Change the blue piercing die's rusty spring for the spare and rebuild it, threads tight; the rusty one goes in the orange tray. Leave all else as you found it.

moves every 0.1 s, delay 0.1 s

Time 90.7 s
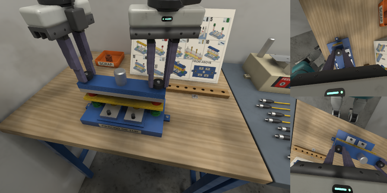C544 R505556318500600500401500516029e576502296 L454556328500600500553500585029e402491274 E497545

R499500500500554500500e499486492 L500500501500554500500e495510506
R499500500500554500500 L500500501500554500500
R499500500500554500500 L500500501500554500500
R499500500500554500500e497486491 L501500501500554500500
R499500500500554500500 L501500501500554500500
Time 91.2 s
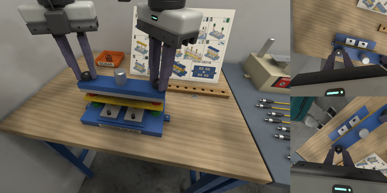C544 R506557319500600500465500594029e576495291 L454556328500600500600500497029e399497278 E497545

R499500500500554500500 L501500501500554500500e498508505
R499500500500554500500 L501500501500554499500
R499500500500554500500e494485489 L501500501500555499500
R499500501500554500500 L501500501500555500500
R499500501500554500500e492485487 L502500501500554499500
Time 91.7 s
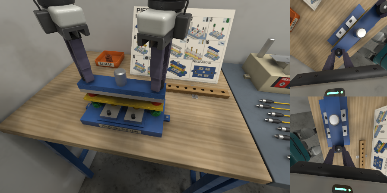C544 R506557318500600500563500578029e573487286 L454557328500600500548500412029e397503281 E497545

R499500501500554500500 L502500501500554499500
R499500501500554500500 L502500500500554499500e500506504
R499500501500554500500 L502500500500554499500
R499500501500554500500e488485485 L502500500500555499500
R499500501500554500500e491489488 L502500500499555500500
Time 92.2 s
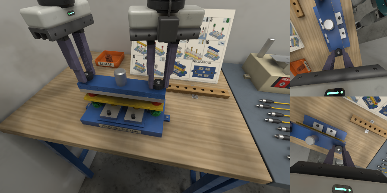C544 R506557318500600500599500485029e568479278 L454557329500600500448500415029e397508283 E497545

R499500501500554500500e495495494 L502500500499554500500
R499500501500554500500e499499499 L501500500499554499500e500499500
R499500501501555500500e501501501 L501500499499555500500
R500500501501555500500e501501501 L501500499500555500500
R500500501500551500513 L501500499499551500513
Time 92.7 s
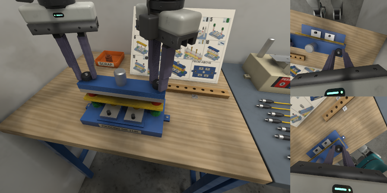C545 R505557318500600500536500407029e567478277 L454557329500600500400500502029e397510284 E497545

R500500501500534500500 L501500499499535500500
hold
R500500501500483500500 L500500500500483500500e500494497
R500500501500458500500 L500500500500457500500
R500500500500447500500 L500500500500447500500
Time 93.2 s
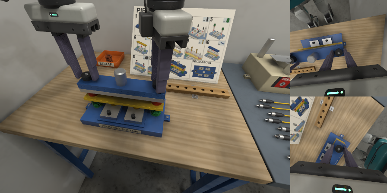C544 R505557319500600500536500407042e567479278 L454556328500600500400500501042e397509284 E497545

R500500499500446500500 L500500500500446500500
R500500500500446500500 L500500500500446500500e501490495
R500500500500446500500 L500500500500446500500
R500500500500446500500 L500500500500446500500
R500500500500446500500e507513511 L500500500500446500500
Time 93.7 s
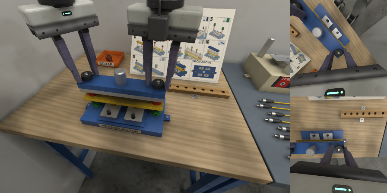C544 R505556319500600500599500485042e573487286 L454556328500600500448500414042e397505282 E497545

R500501500500446500500 L500500500500446500500
R500500499500446501500 L500500500500446500500e502489494
R500500500500446500500 L500500500500446500500
R500500500500446500500e502511508 L501499500500446500500
R499500500500446500500 L500500500500446500500
